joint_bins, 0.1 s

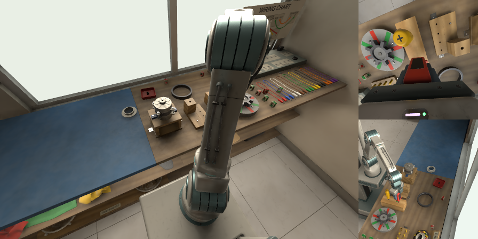R joints 29 19 -11 91 3 70 -27, 454 -308 159, -1 -1 -100, 23 97 -1, 42. Torso joints 369. Camera -6 119 576, 59 -26 -76, -41 -91 0

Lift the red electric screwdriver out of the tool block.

128 128 128 128 128 128 128 73 128
